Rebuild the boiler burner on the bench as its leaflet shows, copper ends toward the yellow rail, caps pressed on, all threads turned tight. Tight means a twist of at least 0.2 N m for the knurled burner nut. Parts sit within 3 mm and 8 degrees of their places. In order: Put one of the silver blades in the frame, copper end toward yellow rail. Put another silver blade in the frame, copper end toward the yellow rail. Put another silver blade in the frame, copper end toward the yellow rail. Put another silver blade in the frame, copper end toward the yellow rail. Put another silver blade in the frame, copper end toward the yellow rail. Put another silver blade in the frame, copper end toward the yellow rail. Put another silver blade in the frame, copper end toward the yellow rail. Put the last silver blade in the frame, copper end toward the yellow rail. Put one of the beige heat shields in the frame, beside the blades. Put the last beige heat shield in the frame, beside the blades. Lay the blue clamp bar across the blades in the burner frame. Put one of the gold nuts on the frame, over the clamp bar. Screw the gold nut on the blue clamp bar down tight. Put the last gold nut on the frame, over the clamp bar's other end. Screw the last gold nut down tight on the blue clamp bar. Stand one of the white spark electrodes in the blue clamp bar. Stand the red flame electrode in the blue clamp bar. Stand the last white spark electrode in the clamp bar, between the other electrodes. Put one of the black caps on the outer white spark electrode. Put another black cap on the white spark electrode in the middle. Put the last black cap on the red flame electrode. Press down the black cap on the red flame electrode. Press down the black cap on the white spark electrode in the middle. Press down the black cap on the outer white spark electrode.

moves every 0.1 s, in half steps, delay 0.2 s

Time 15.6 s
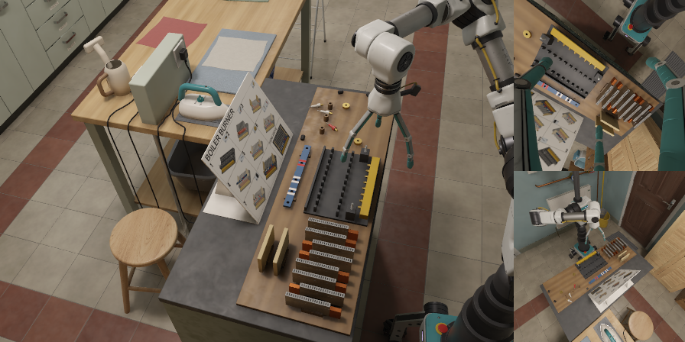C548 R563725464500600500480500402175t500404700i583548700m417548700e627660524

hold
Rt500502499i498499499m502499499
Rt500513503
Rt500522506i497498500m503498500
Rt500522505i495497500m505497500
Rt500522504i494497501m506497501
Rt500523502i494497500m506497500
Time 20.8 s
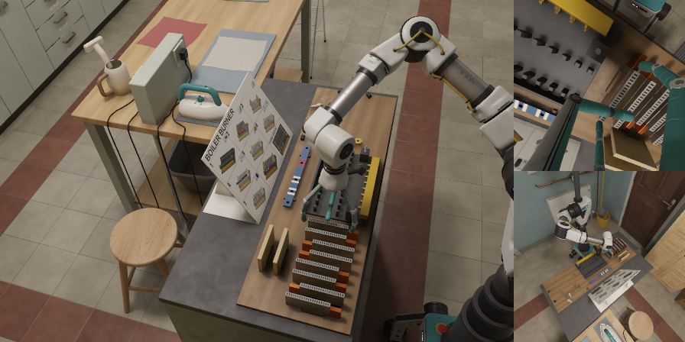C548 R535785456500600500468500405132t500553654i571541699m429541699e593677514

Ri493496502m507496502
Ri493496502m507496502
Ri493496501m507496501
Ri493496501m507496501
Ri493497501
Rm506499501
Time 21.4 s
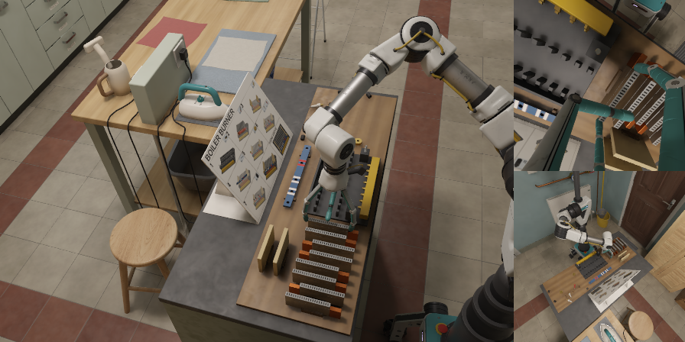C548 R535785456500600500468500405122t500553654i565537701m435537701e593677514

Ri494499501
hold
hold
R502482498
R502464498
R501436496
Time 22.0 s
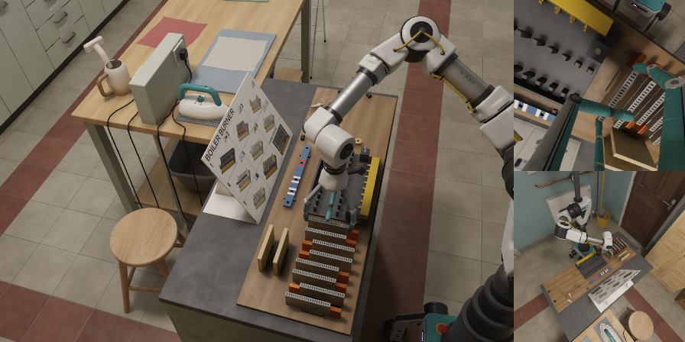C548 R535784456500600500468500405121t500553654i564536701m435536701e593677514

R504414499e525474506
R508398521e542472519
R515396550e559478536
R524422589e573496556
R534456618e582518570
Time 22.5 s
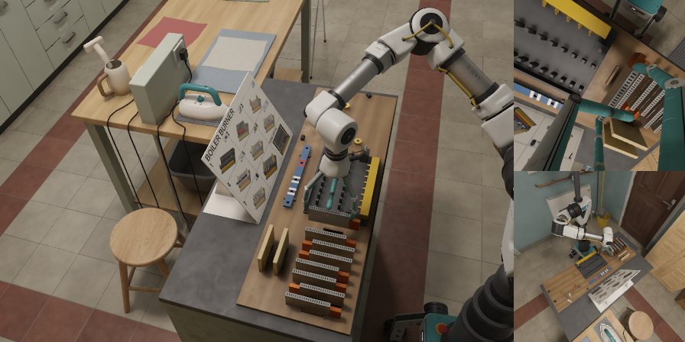C548 R535767460500600500468500405121t500553654i564536701m435536701e600671517

R539484637500500498500e587532576
R540494643e586540572
R538496643502500498500e585544566
R538498641502500498500
R538498641501500496500
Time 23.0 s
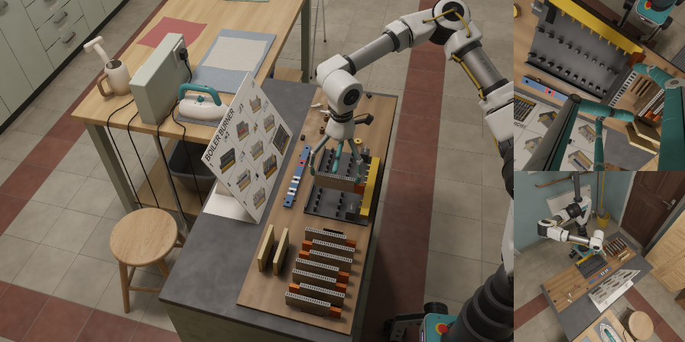C548 R543762488500600499468499405121t500553654i564536701m435536701e619676532

R540498641
R539504635e570550540
R535514626
R527536593
R517554558
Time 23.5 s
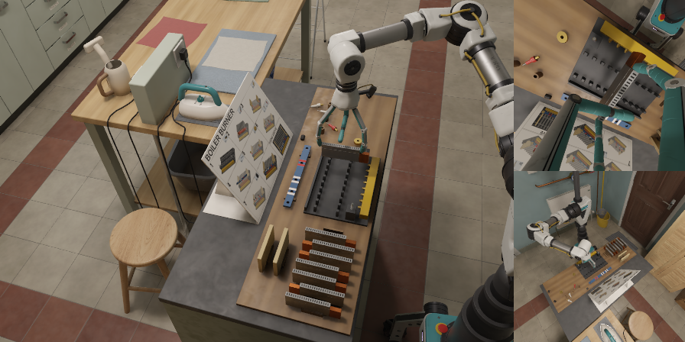C548 R551763518502600498468499405121t500553654i564536701m435536701e636686542

R508558523
R503548506
R502528498500500500500
hold
hold
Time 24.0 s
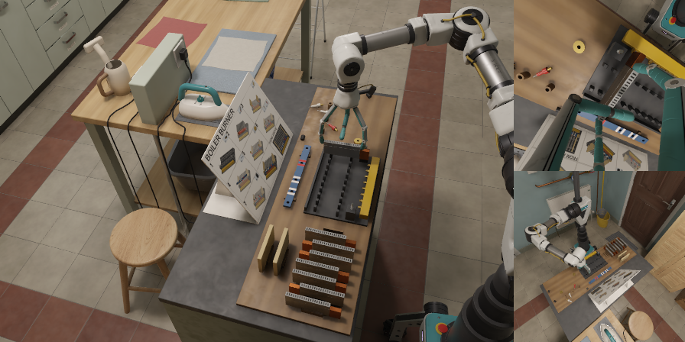C548 R553774526502600499468500405121t500553654i564536701m435536701e638691544

R502498498
hold
hold
R501498496
R499502496502502500500
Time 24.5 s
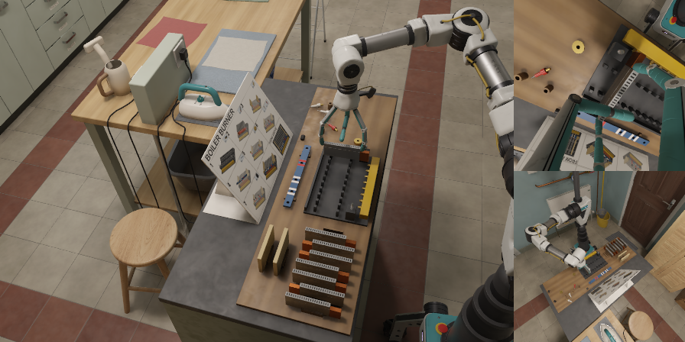C548 R553775526502600499468500405121t500553654i564536701m435536701e638691544

R499506496
R499510496
R501510496
R504508497
R502506498
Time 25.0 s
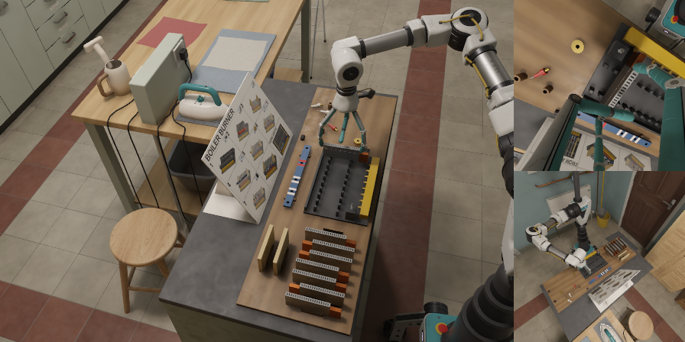C548 R552777526503600500467501405121t500553654i564536701m435536701e637691544

R500506498
R498506498
R500508498
R502508498
R504510497502500502500
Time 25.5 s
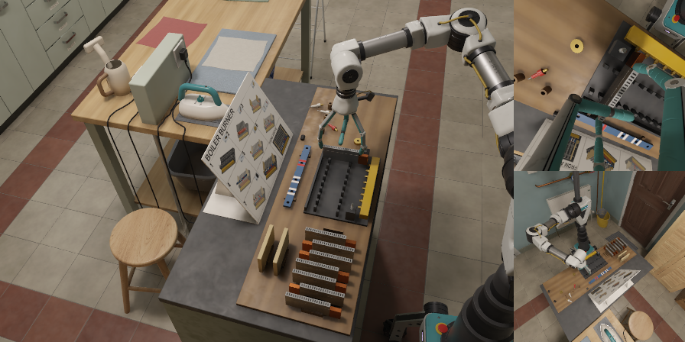C548 R552779526503600500468500405121t500553654i565536701m435536701e637691544

R504510497503500504500
R505512495
R505510495
R504504497500500502500
R502500498
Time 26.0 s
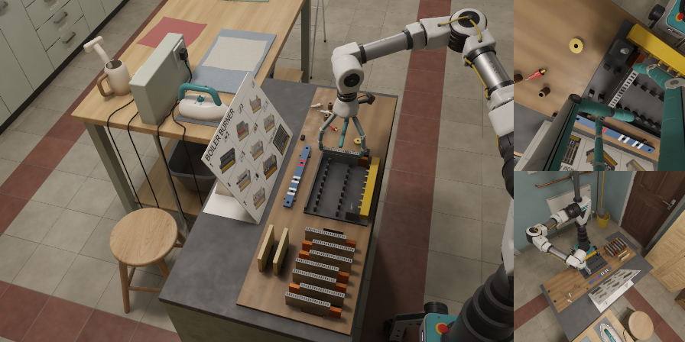C548 R552781526501600501468501405121t500553654i564536701m435536701e637692544

hold
hold
Ri504502500m497502500
hold
Ri505503499m496502500
Ri505504499m495503499
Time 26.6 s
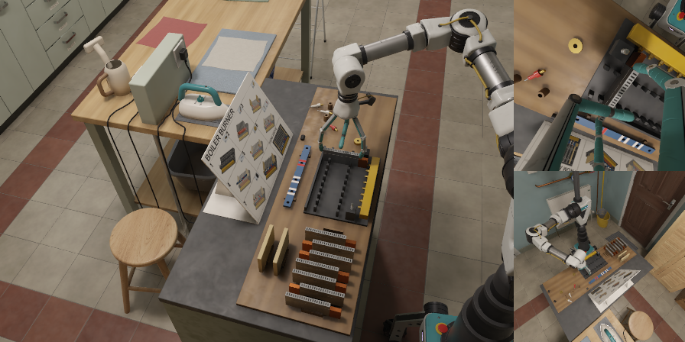C548 R552782526500600501468501405123t500553654i566537702m434537701e638693544

Rm496503499
Ri502502499
Rm499502499
Ri500501499
hold
hold
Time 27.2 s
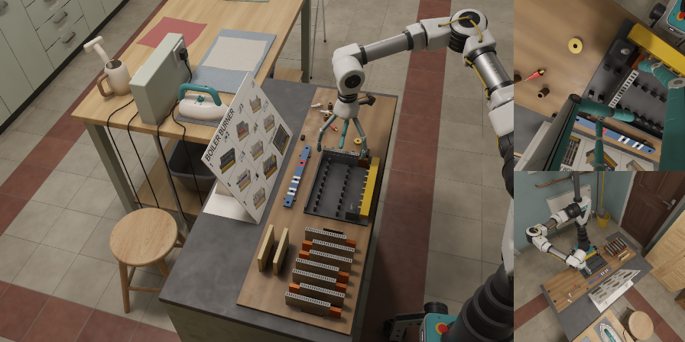C548 R552782526501600501468501405133t500553654i572541700m428541700e638693544

R501482496e502504502
R501466492e502504502
R495448472e495492497
R488442445e482476489
R477454407
R469472376
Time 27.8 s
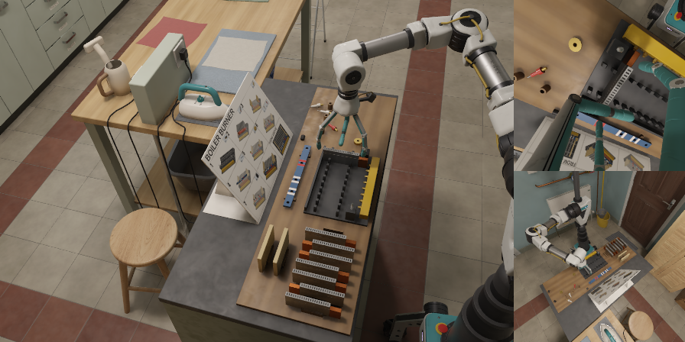C548 R552777524500600501468501405133t500553654i572542700m428541700e638692544

R464490356
R464498348e413464457
R464500346498498500500
R464500346
R464500348e407472436
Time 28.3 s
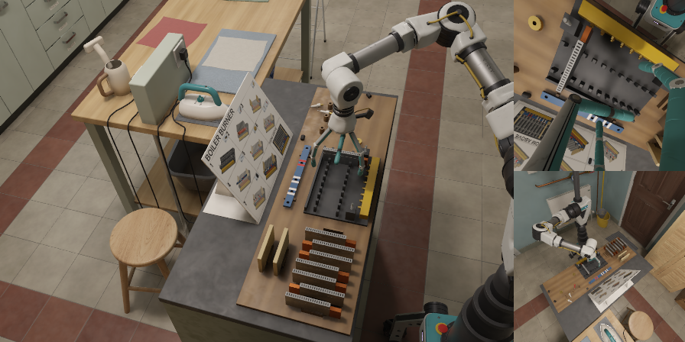C548 R544772494501600502468502405133t500553654i572542700m428541700e619680534

R464500348e408478431
R463500352e412484429
R466502358e415490426
R469508376e420520443
R477518396e428566475
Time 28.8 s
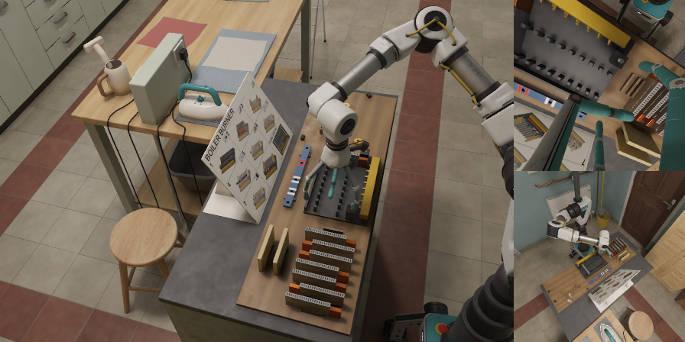C548 R535773462501600501468501405133t500553654i572542700m428541700e599674517

R486528433e447584500
R492534465e470572512
R497524486498500502500e488542510
hold
hold
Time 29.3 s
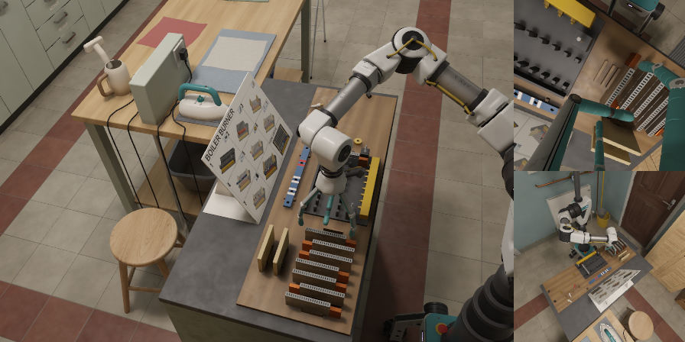C548 R532779448501600500468501405133t500553654i572542700m428542700e587686514

hold
R502510498
R502520498
R501528496e495524507
R501528496
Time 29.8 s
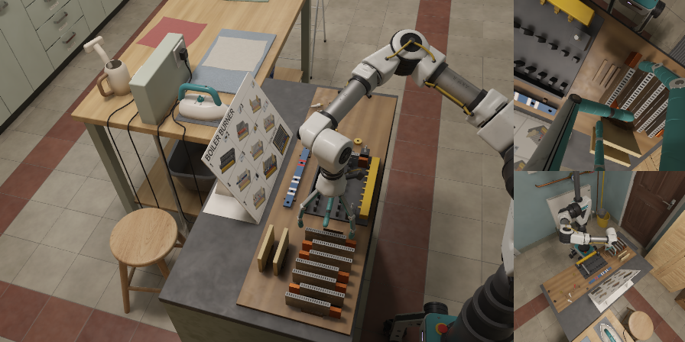C548 R532781448500600500469500405133t500553654i572542700m428542700e587687514

hold
R502508498
hold
hold
hold
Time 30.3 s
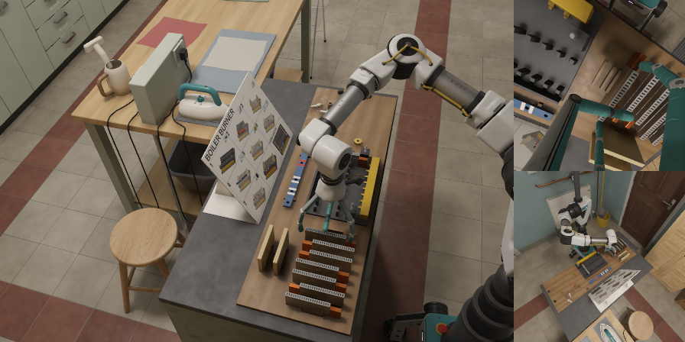C548 R532785447500600500469500405133t500553654i572542700m428542700e586690514

Ri496498501m504498501
Ri493496502m507496502
hold
Ri493496501m507496501
Ri493496501m507496501
Ri493496501m507496501
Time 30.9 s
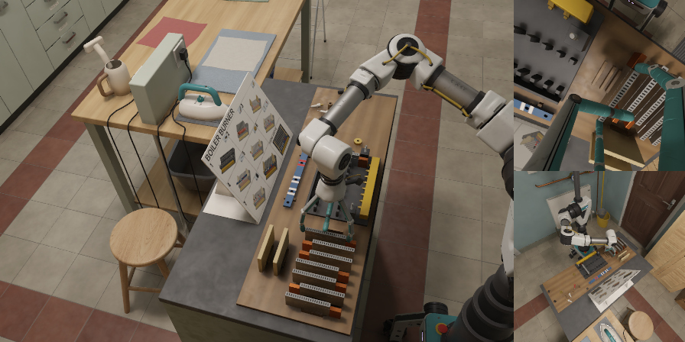C548 R532785447500600500469500405123t500553654i565538701m434538701e586690514

Ri492497501m508497501
Ri493498501
hold
hold
R502482498
R502464498
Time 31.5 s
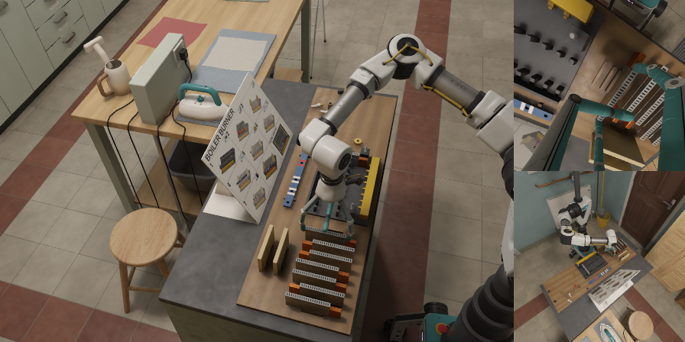C548 R532785447500600500469500405121t500553654i564536701m435536701e586690514

R502434498
R504412501
R509396525e541448515
R516396554e561452534
R527424593e578474557
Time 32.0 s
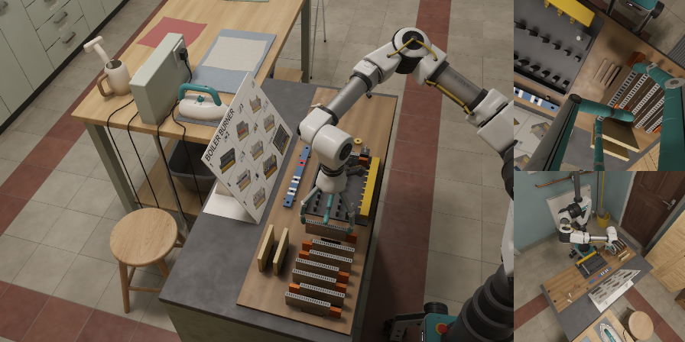C548 R532774448500600500469500405120t500553654i564535701m435536701e588685514

R535458622500500498500e587504576
R540486639e592526583
R539494645e596530578
R541496647e597520566
R541496645502500498500e596516556
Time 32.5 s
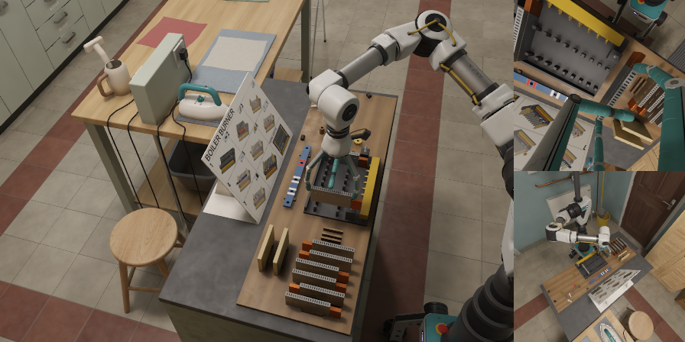C548 R538762474500600499469499405120t500553654i564535701m435536701e608682529

R541496645e591526551
R540498643501500496500
R538504639
R536512630
R528534597
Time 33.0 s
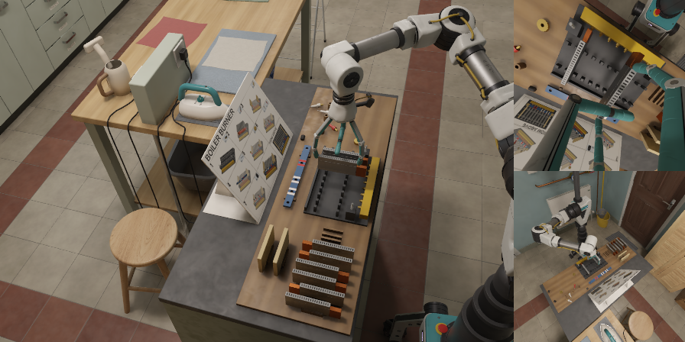C548 R547762506502600499469500405120t500553654i564535701m435536701e628687540

R519556562e528542519
R509560527
R503550508
R502528500
hold
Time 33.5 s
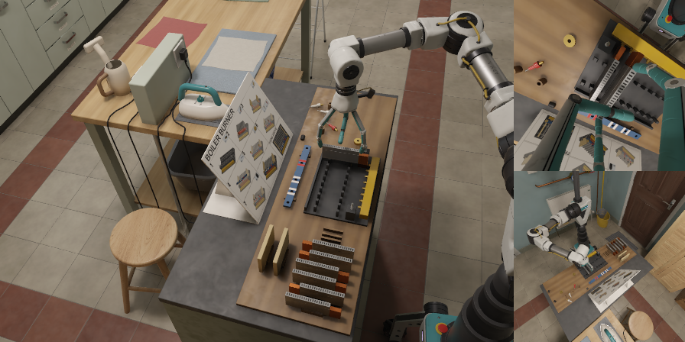C548 R550773520503600499469500405120t500553654i564535701m435535701e635694544

hold
R501498496
hold
hold
R501496496502502500500
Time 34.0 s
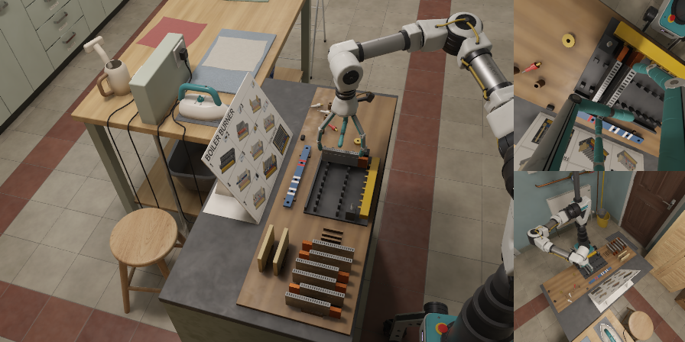C548 R550775520502600500469501405120t500553654i564535701m435535701e634695544

R499494492506502497500
R498496490508502497500
R498500490506500497500
R501506494
R502508498
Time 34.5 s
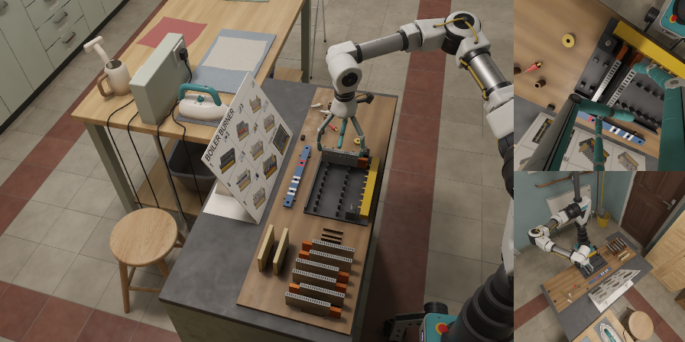C548 R550775519504600503468504405120t500553654i564535701m435535701e632693543

R500508498
R498506498
R498506498
R500508498
R502510498500500502500
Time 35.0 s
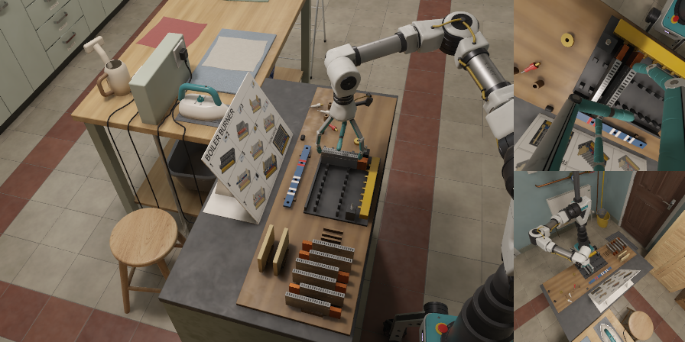C548 R550777519504600503468505405120t500553654i564535701m435535701e631693543

R504510497501500504500
R506510497
R506510497501500504500
R505510495
hold
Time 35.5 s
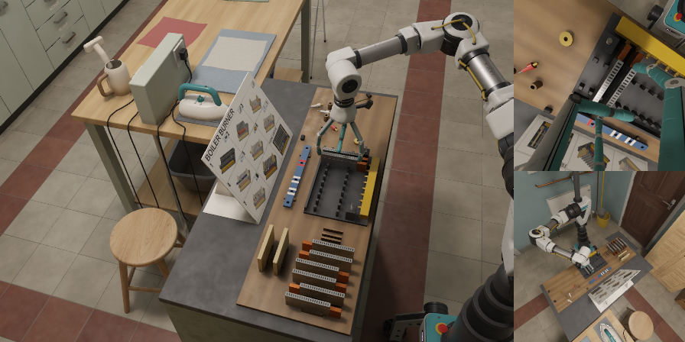C548 R550780519503600504468504405120t500553654i565535701m436535701e632694543

hold
R502498498
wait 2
Ri504502500m496502500
hold
Ri505503499m495503499
R502498498i505504499m495504499
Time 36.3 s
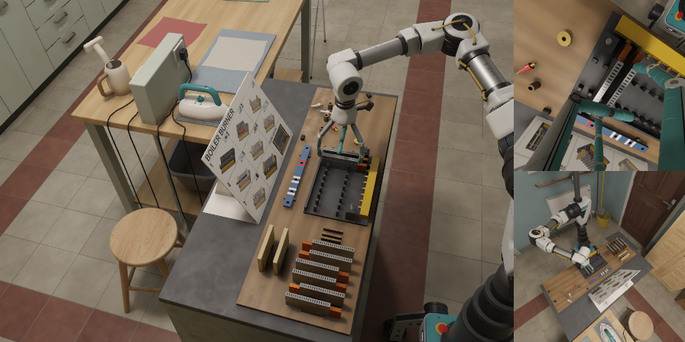C548 R550781519502600504468504405123t500553654i566536702m434536702e632695544

Ri504504499m495504499
Ri502503499m498503499
hold
hold
hold
R502482498
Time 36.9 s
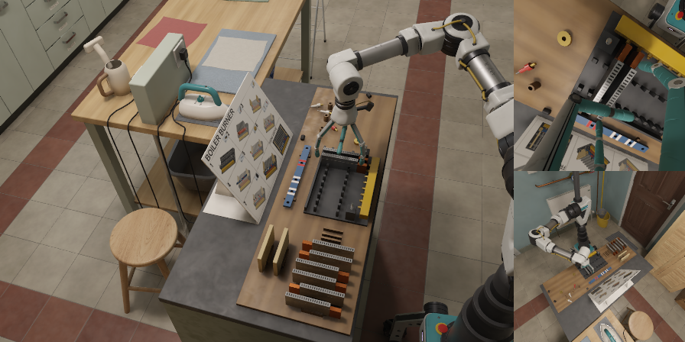C548 R550781519502600504468504405133t500553654i572541700m428541700e632695544

R502464498
R499438496e506490499
R497416494502502502500e506484497
R492394491508504509500e511476496
R485380486513508518500
R476376480520510529500
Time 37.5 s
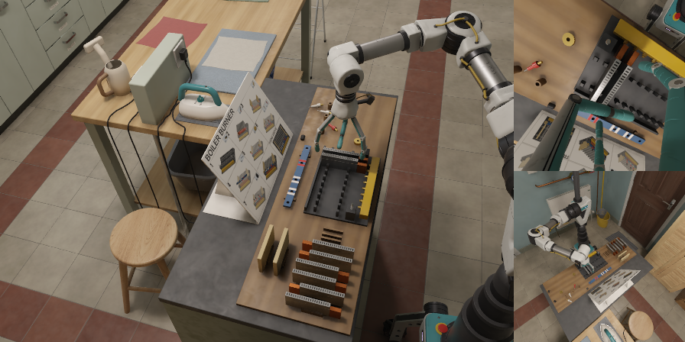C548 R549770519501600504468504406133t500553654i572541700m428541700e634692543

R467378476523512534500
R461384475526512540500e512460488
R458386473526514542500e508462486
R458388473525514546500
R458388473523514547500
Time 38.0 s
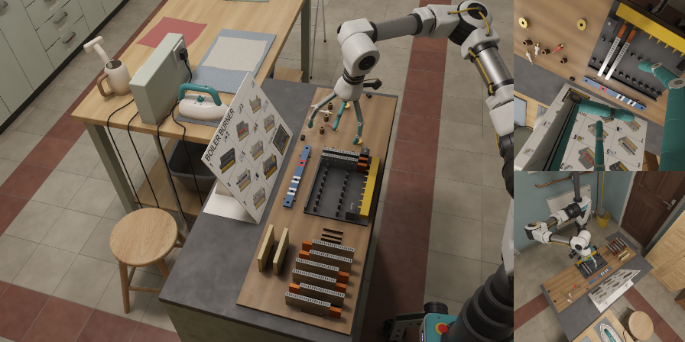C548 R541745516479596520459510410133t500553654i572541700m428541700e636682540

R458390473523512547500
R459390475520510543500
R461398477517508540500e498464480
R463406478514508532500e495470483
R468420481511506524500
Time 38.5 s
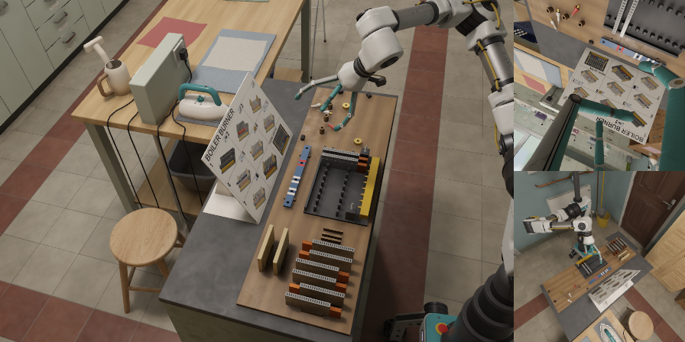C548 R530721512453580538447508416133t500553654i572541700m428541700e637671535

R475434484507504517500
R484458491
R495478495
hold
hold
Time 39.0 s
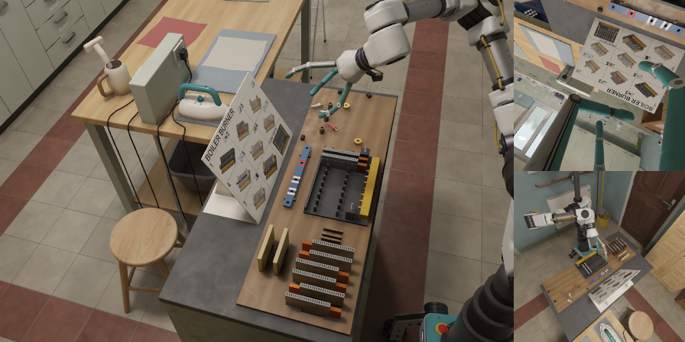C548 R524706510443569544443505418133t500553654i572541700m428541700e635666531

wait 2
R504498497
R506500499498498498500
R510504498496496499500e516510509
R514506499493494497500e525510512
R518510499493492495500e531510513
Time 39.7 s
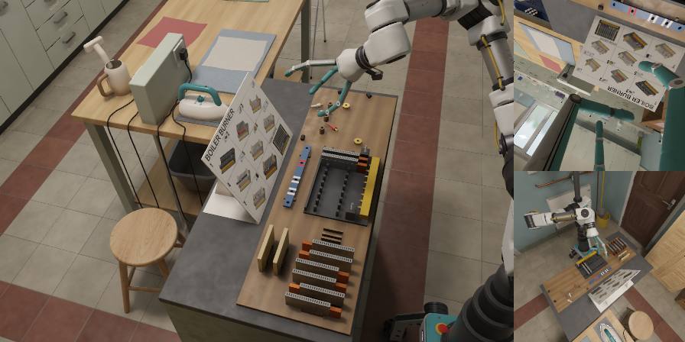C548 R524706510443570543444505418133t500553654i572541700m428541700e636667532

R522512500491490494500e537512516
R526514497487488494500e544516518
R528516495483486495500e548518520
R531518490481482495500e553524521
R532518488477480496500e557528522
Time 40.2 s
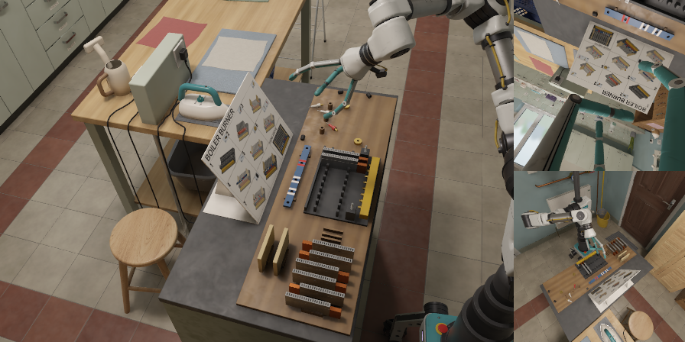C548 R528709510443575534450501414133t500553654i572541700m428541700e643668534

R531516482473478499500e559534524
R531512478470478501500e561540523
R529508470466476504500e561546523
R528504464463474509500e562556525
R525496457460472513500e560562526
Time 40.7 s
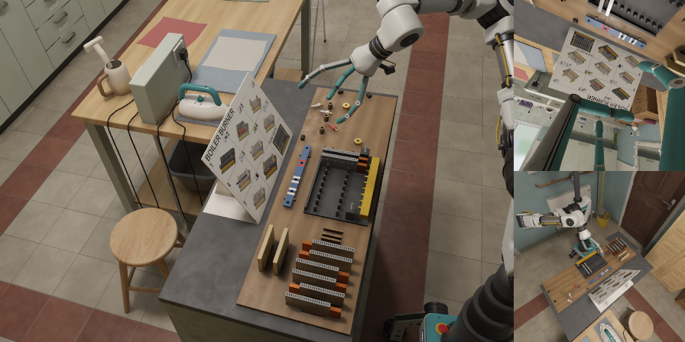C548 R534713506440579511463485408133t500553654i572541700m428541700e656674538

R520486452457472518500e556570526
R515474448453472523500e549578526
R509464448452472527500e543584525
R505452448449474532500e535592524
R501440451447476534500e525598524
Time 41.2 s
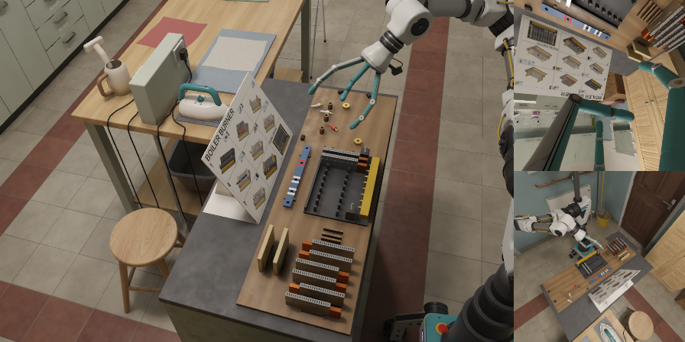C548 R538711494433570475485454413133t500553654i572541700m428541700e667686543

R496430456446478538500e512602522
R489424461446480540500e502606522
R482420469444484541500e487606519
R475420476444488539500e475608519
R466424482445492534500e460608515
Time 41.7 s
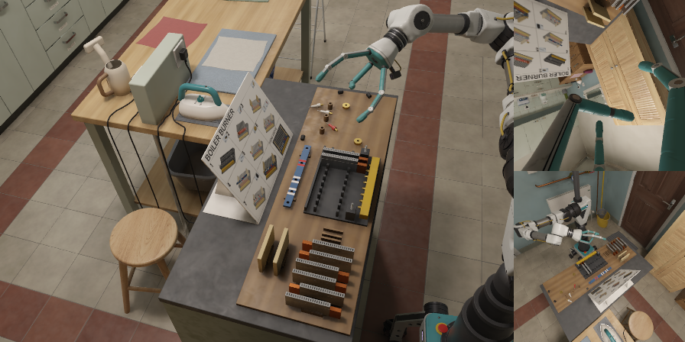C548 R537695483426534442515424437133t500553654i572541700m428541700e671704547

R457428486447496530500e447598512
R448438483448498526500e438584507
R438450481453500519500e427570503
R428466475457502512500e423558500
R422480465462502505500e418544497
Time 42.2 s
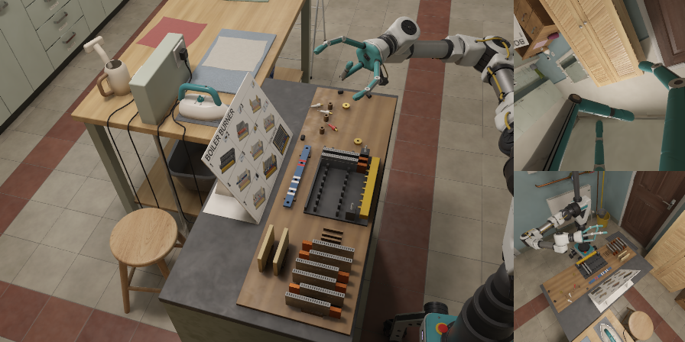C548 R530678479426491433536411472133t500553654i572541700m428541700e660723549

R420498450469502498500e413532494
R415516434476502492500e415526491
R414532420485502484500e410514488
R420548405492500481500e412502486
R428560393500498478500
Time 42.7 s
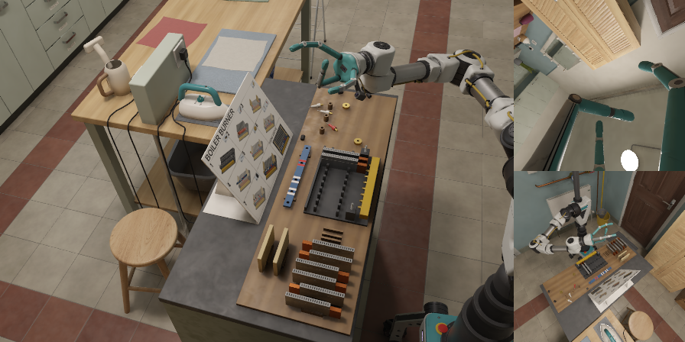C548 R512676471426475438537407494133t500553654i572541700m428541700e640730548

R438574383507496474500
R447584380515496471500e423468482
R460592379523494471500e429460480
R472600381529494470500
R486606389533492472500
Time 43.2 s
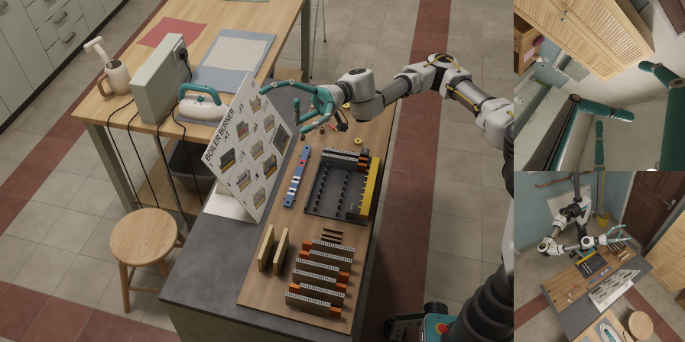C548 R497692448424489436520402492133t500553654i572541700m428541700e621726543

R496608399536492473500
R504608412536492473500
R513606424536492475500
R517602438536492477500
R522594451537492479500
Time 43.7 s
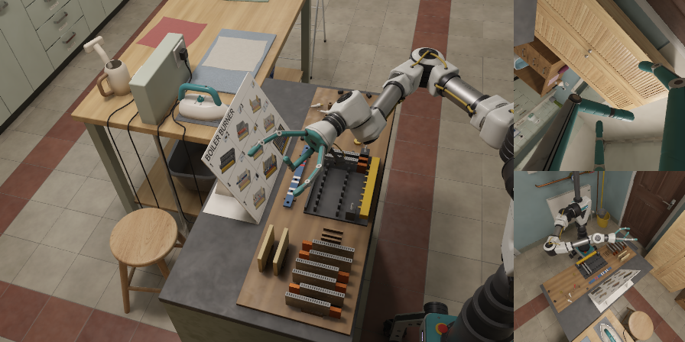C548 R494717426429520432502405470133t500553654i572541700m428541700e609715538

R524586463535492481500
R524576473532492484500
R523568482528492485500e485458484
R522558488524494487500e489458486
R519546492521496490500
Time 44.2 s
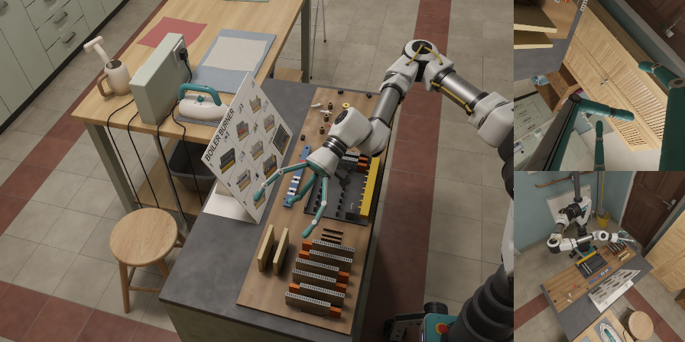C548 R499738418438545437492416447133t500553654i572541700m428541700e603706533

R515532495515498493500
R511522496511498494500
R506512497
hold
hold
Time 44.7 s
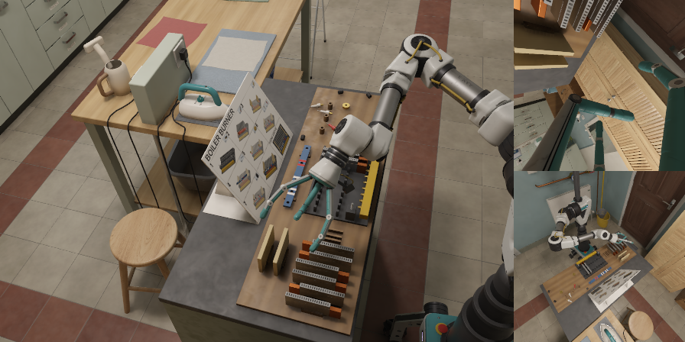C548 R502748417443557441489423437133t500553654i572541700m428541700e601701531

hold
R511506502504500497500
R522514508507500495500
R535524516514500489500
R547530522521498482500
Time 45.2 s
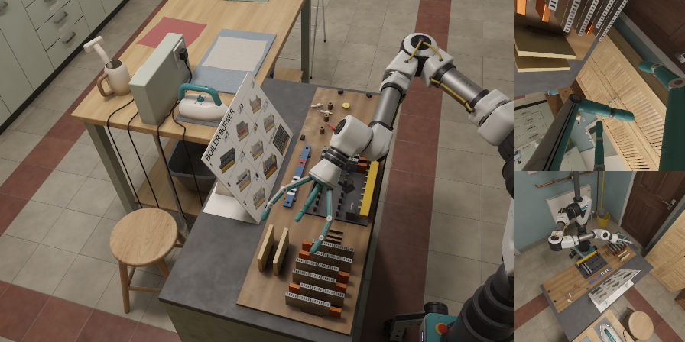C548 R504750418444559442488425435133t500553654i572541700m428541700e601700531

R556536526532498474500
R560538530539496466500e497428474
R564540529546496461500e485424462
R562538529547496457500e473428450
R562538527549496455500e463432440
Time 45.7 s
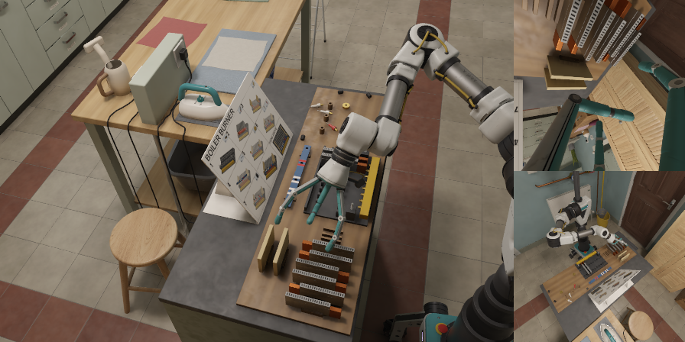C548 R514758424455577454478441422133t500553654i572541700m428541700e603693530

R560538528549494455500
R559540524547494457500
R555544522544494461500
R546546518537496469500
R535548516528498475500
